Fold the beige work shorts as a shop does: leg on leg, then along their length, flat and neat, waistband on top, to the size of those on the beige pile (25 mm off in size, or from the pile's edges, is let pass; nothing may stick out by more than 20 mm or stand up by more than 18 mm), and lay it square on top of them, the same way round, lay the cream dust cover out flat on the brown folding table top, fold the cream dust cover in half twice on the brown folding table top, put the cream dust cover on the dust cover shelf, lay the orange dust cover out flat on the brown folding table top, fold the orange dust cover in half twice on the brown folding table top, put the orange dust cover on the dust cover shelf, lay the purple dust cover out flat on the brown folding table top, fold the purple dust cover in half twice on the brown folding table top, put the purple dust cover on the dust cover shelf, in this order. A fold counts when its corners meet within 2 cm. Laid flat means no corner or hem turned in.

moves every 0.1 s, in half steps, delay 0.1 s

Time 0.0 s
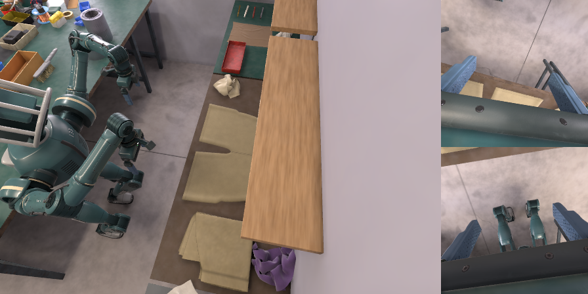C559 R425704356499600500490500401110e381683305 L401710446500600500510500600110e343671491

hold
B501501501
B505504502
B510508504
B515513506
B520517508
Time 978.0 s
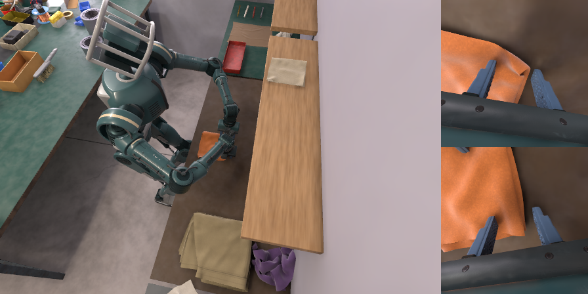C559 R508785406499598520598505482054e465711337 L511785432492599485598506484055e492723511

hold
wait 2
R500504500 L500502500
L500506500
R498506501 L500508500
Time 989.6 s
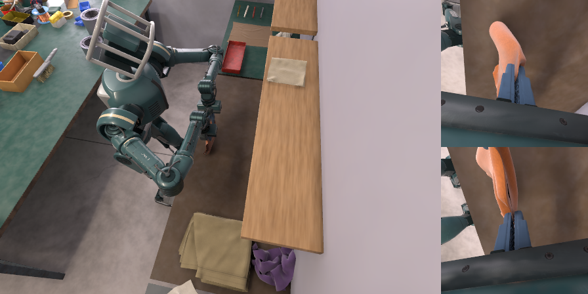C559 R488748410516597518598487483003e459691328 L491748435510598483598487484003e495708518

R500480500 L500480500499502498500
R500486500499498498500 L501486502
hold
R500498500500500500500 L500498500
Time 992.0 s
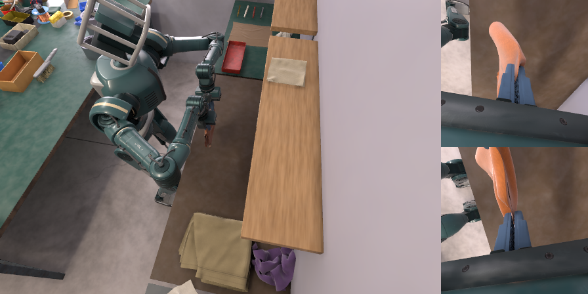C559 R488725410517597517598486483003e459671328 L491725435510598482598486483003e496688517

R500466500e500464500 L500464500e500462500
R500466500e500466500 L500464500e500464500
R500464500e500464500 L500464500e500464500
R500464500e500464500 L500466500e500464500
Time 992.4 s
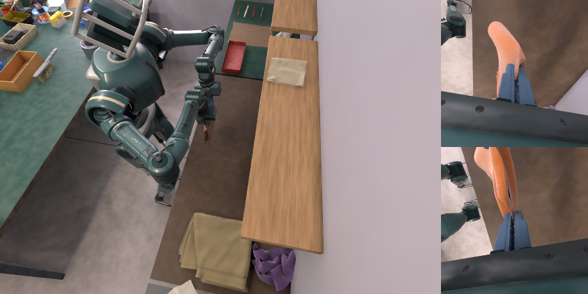C559 R488717410517597517598486483003e459663328 L491717435510598482598486483003e496680517

R500464500e500464500 L500466500e500466500
R500470500e500468500 L501470502e498468501
R500480500e500474500 L500480500e498474501
L500492500
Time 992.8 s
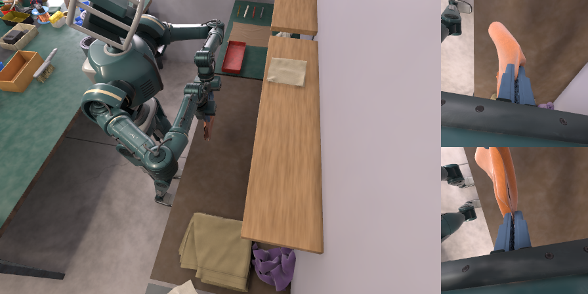C559 R488711410517597517598486483003e459656328 L491711435511598482598486483003e495673518

hold
hold
hold
hold
R506488499501500497500 L506488499501500497500
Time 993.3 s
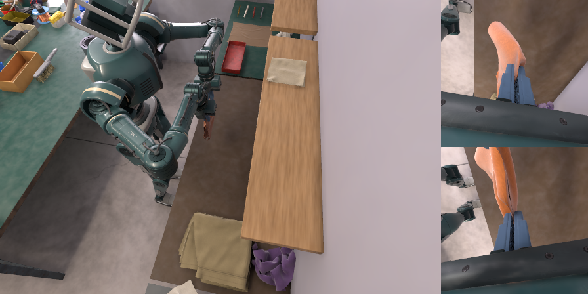C559 R488711410517597517598486483003e459656328 L491711435510598482598486483003e495673518

R512476497500500496500 L514476496500500496500
R523464496499500494500 L522464494499498494500
R531458494499500494500 L529458495498498492500
R534456494498500492500 L534454494498500492500
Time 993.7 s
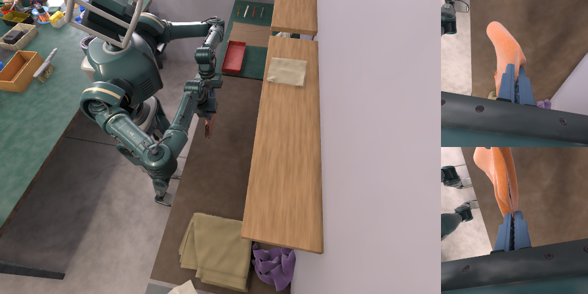C559 R491705409521596517597482483003e458653328 L495705434514597482597483484003e496669517

R535454493499502491500 L535454493499500491500
R537456492499500491500 L540456493499500491500
R539460491499500491500 L542458492498500489500
R544462493498500489500 L544462493498500489500
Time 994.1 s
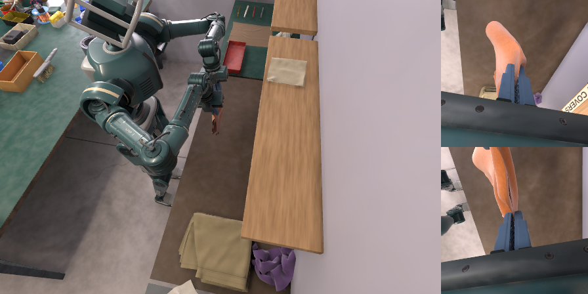C559 R499695408526595517596476483003e459650329 L503695433520596481596477484003e497664515

R548466491497502490500e505480509 L546466492498500489500
R550470490497502490500e505482509 L550470490498500492500
R551476492499500491500e505488509 L552476491498500492500
R552480491500500493500 L554480490498500492500
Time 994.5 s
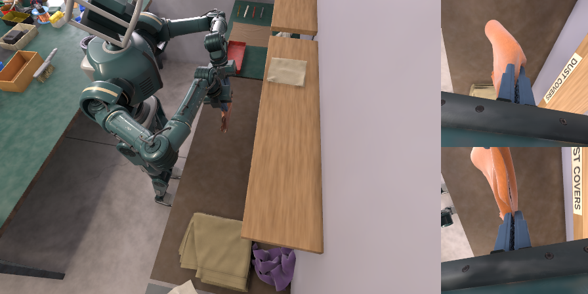C559 R510688406533593515594469483003e460646331 L513688431526594480594470484003e497660513

R554480490499500494500 L554480490498500492500
R556482489498500492500 L556482489499500494500
R556486489498500492500 L556484489500500493500
R556488489498500492500 L556488489499500491500
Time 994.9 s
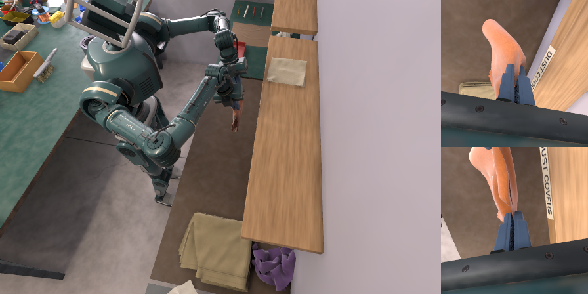C559 R522684404538592514592465483003e462646334 L525684429531593479593466484003e498658510

R556490489498500492500 L554490490498500492500
R557494490500500493500 L555494491498500492500
R557500490500500493500 L555498491499500494500
R556504489499500494500 L557504490499498494500
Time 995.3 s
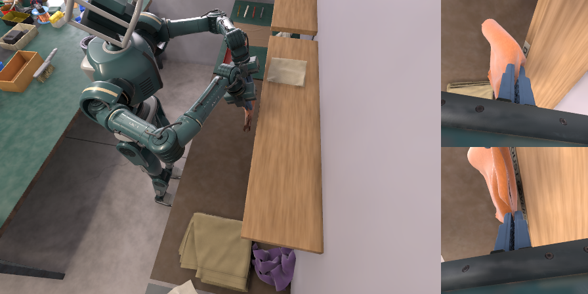C559 R534683402542590514590460484003e465647337 L537683427536591478590460484003e499658507

R556506489499500494500e513500518 L557506490499498494500
R554510490499500494500 L556510489499500494500
R553510488499500494500 L554510490499500494500
R554510490 L556510489499500494500
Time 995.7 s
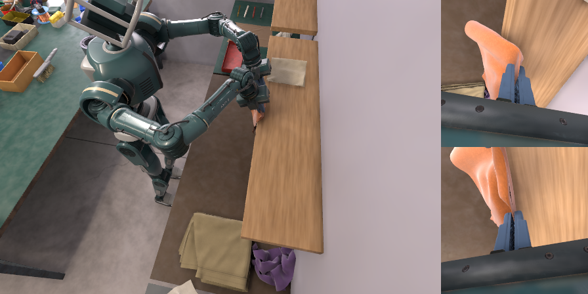C559 R546685400545588513589457484003e468648342 L550684425539589478589457485003e499658502

R555508491500500496500 L555508491
R551506492499500494500 L551508492500500496500e501494474
R543506491 L543506491499500494500
R533506493498500497500 L531504494
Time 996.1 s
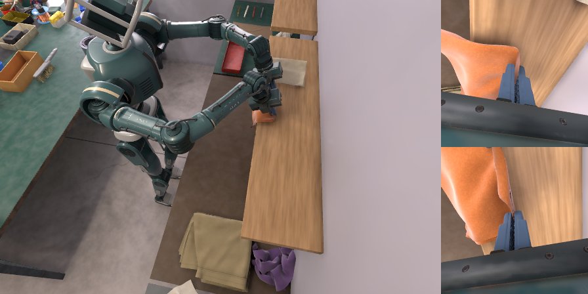C559 R557686398548587513587454485003e472650348 L561686423542588478588454485003e500658496

R521504497 L521504497
R511502498501502497500 L511502498
L504500500
R500498500
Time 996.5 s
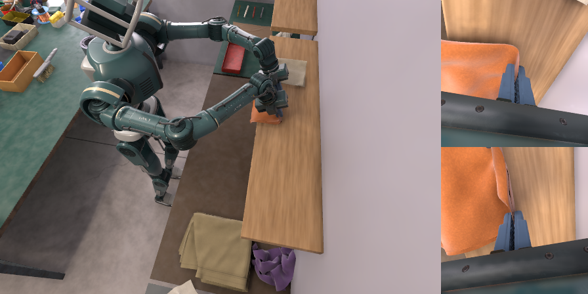C559 R562687397549586512587453484003e473651349 L565687422543587477587453485003e500658494

hold
hold
hold
hold
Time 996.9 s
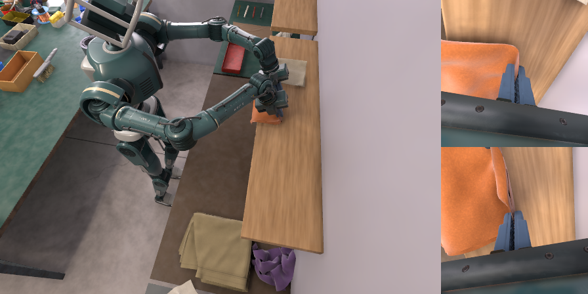C559 R562687398550586512587452484003e473651349 L565687422543587477587453485003e500658494

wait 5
R506502499 L506500499
R514504496 L512502497499500498500
R521506497497498499500 L520506495
R526508497 L528508496
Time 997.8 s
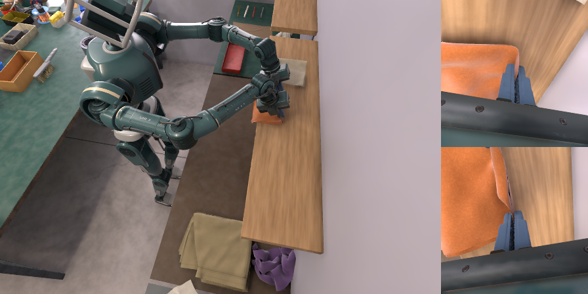C559 R564688397550586512587452485003e474651351 L568687422544587477587452485003e500658492

R529508495499500498500 L529506495499500498500
R530508496 L531506494
R529506495499500498500 L531506494
R529506495498500497500 L529506495501500497500
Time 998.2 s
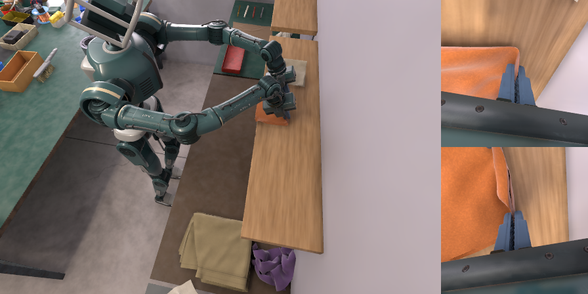C559 R570689396550586512586452485003e476653357 L575689421544587477587452485003e499658486

R529506495 L527504494500500496500
R525506495 L523506496
R519506496499500498500 L517504497499500498500
R512506497 L513502499
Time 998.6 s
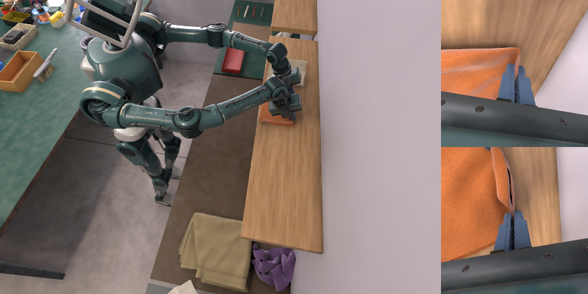C559 R576690396551585511585450486003e478653363 L579690420546586476586450486003e499658481

hold
R503506498
hold
hold
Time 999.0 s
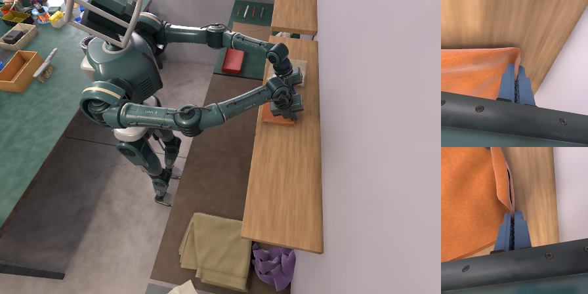C559 R576690395552585511585450486003e478654364 L580690420546586476585450486003e498657480

hold
hold
L502504499
hold
hold
L503502501
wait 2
R503502498500500500537 L504498500500500500537
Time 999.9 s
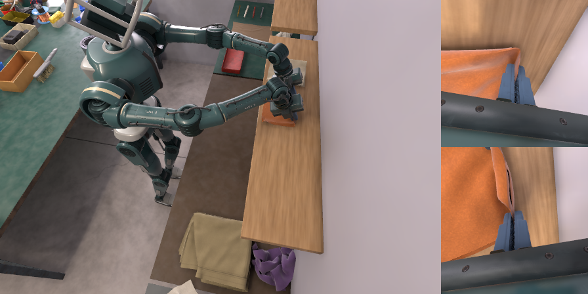C559 R576690395552585511585450486003e478654364 L580690420546586476585450486003e498658480

R506498499 L506494499
R509492499502502499500 L508488498501500497500
R510486497 L508484498
R507486496501500497500 L508486498
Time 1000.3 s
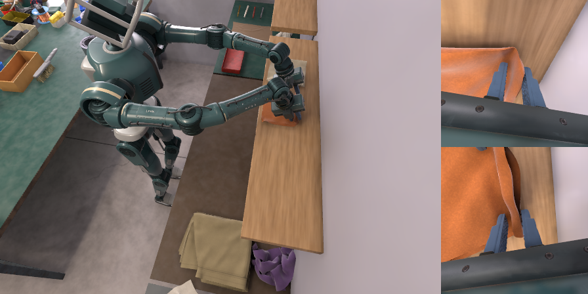C559 R578689395552584511585449485031e479653366 L582688420547585476585449485032e498656478

R504490500 L505490497499500498500
R503496498 L503496498
hold
hold
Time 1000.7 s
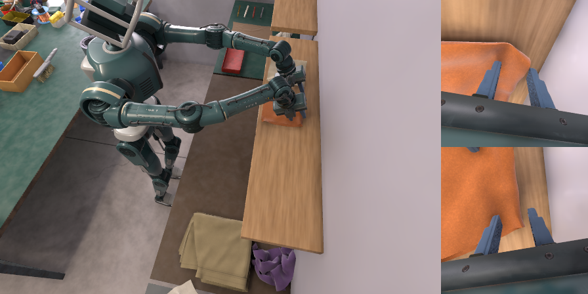C559 R579687394553584512584449485040e479653367 L583687419547585476585449486040e497655477

hold
hold
R500500500
hold
L498500501
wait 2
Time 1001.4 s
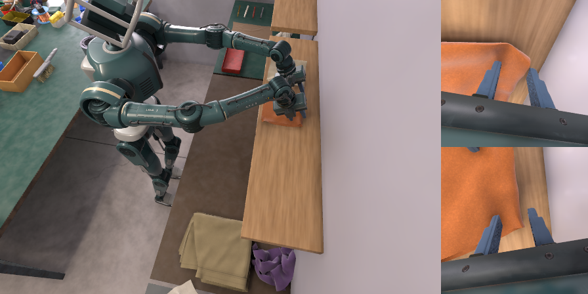C559 R579687395553584512584449485040e479653367 L582686419548585476584448486040e498655477

hold
R500490500499500498500 L500494500501500497500
R500480500500500496500 L500484500500500496500
R495472499500500496500e494482482 L497474502
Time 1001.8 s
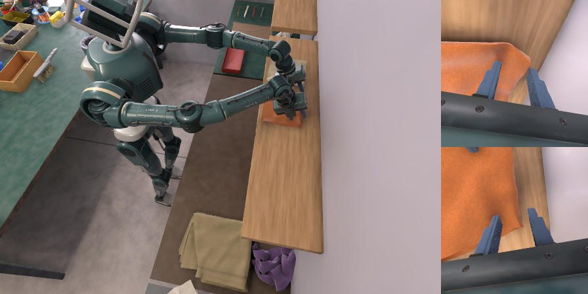C559 R579685395554583512584447485040e478652366 L582685419549584476584447485040e498655478

R488466500 L492470502
R477470500 L486472504
R468476500499500503500 L480476509501500502500
R464480498 L477480513500500504500
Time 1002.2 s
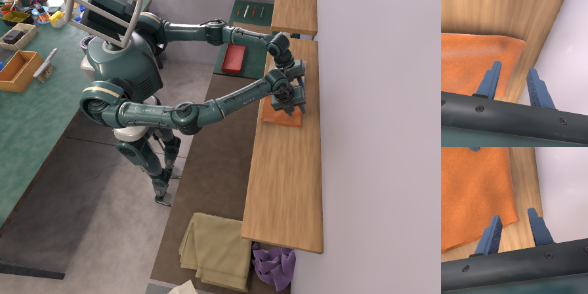C559 R574679394555583511583447485040e476648360 L580679420549584476584447486040e498653482

R462480499502500503500 L476480511
R462480499502500503500 L476482511501500502500
R463482500 L476482511502500503500
R468484500499500503500 L479484512
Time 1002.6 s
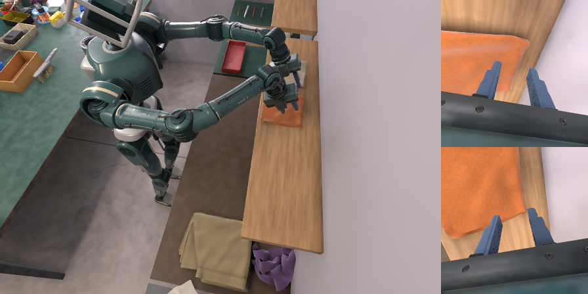C559 R566674394553584512584448485040e473646352 L574675423547585477585449485040e499652487

R472486500 L483486510e500488523
R479490500501500502500 L489490509e500490516
R484496500e494488490 L491492505499500503500
R493498500501500502500e495490496
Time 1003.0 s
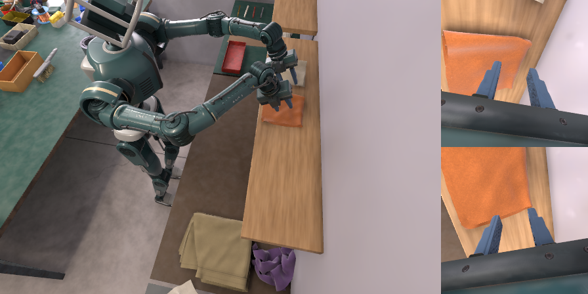C559 R561672394553584511585449484040e471644348 L571673425546586477585450485040e499650491

hold
L500500500
R500500500
hold
hold
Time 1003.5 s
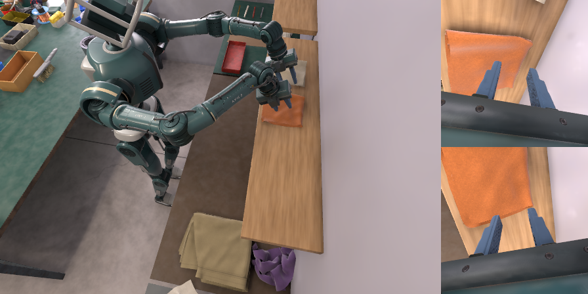C559 R561672394552585512585450484040e471643348 L571672425546586477586451486040e499650491

R492500498 L492504502502500499460
R484500496499500503500 L485510506503500501500
R474498492500500504500 L475516510504498502500
R466496490501500506500 L469518511504498502500
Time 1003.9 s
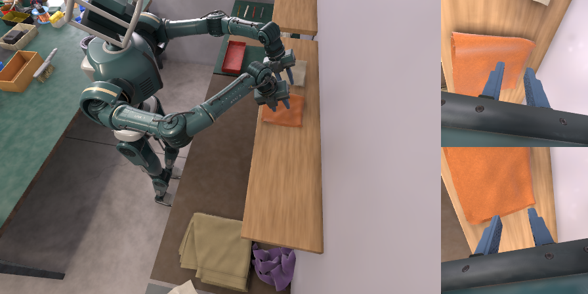C559 R558672393551585512586451484040e469643346 L568674426545586478586451485022e499651494

R461498488501500506500 L468520509504498502500
R461498488501498506500 L470522508503498505500
R461498485501498506500 L473522506503498505500
R461498485501500506500 L478518506505498504500
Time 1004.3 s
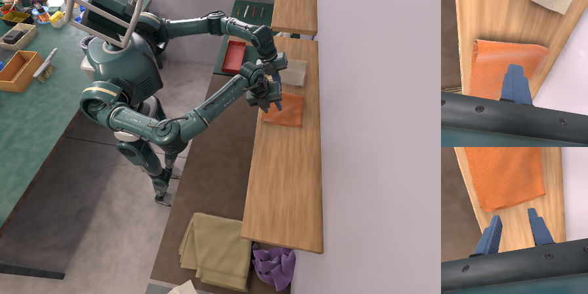C559 R549671390547587513588455485040e466643339 L562679427543588481587454485000e499654498

R461500488501500506500 L481518504506500506500
R461500488501500506500 L483518503506500506500
R461500485501500506500 L485518502506498506500
R463500484501500506500 L488516503506498506500
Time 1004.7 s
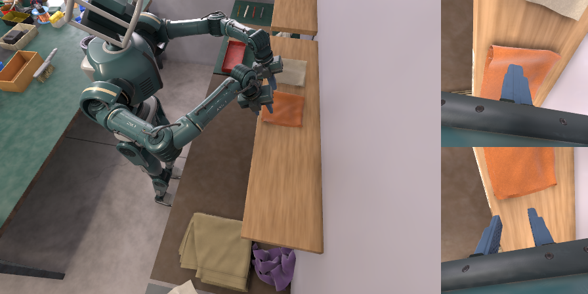C559 R541671387543589513590459484040e461644334 L558682428540590485589458485000e499655499

R466500485500500504500 L489514502504498507500
R470500488500500504500e483494482 L494512501503498505500
R477500492500500504500 L497510502502500503500
R485500495 L498506501502500503500
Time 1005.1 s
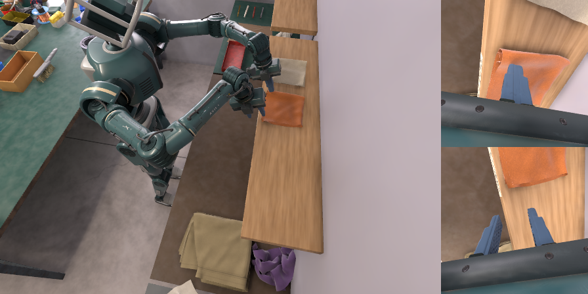C559 R534671384540591514591462484040e458643329 L556685429536592488591462484000e499656498

R492500498
hold
L500500500
hold
hold
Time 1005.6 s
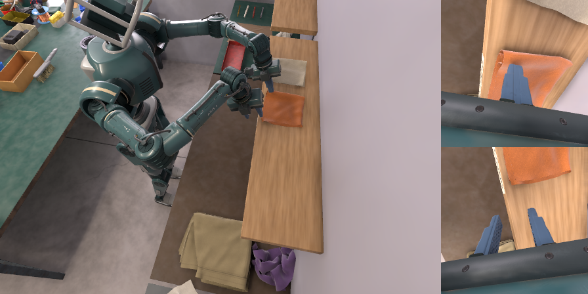C559 R533671384540591514591462484040e457643329 L556686428536593488591463484000e500656497

L500504500
L500506500
L500510500
L499512498
L499514498
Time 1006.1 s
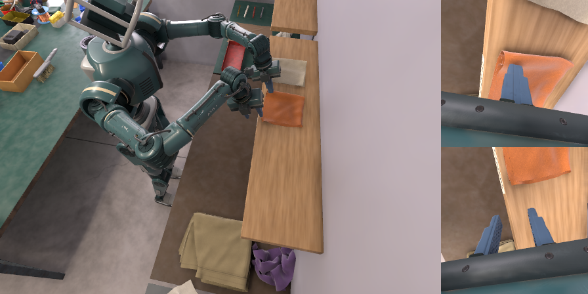C559 R533671384540591514591462484040e457643329 L556687428536593488591463484000e500657498

L500514500
L500514500
L500512500501498502500
L499508498
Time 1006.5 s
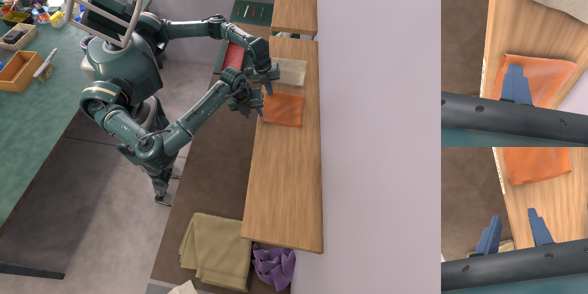C559 R533671384540591514591462484040e457643329 L556690428536593488591463484000e500658498

L499506498
hold
hold
hold
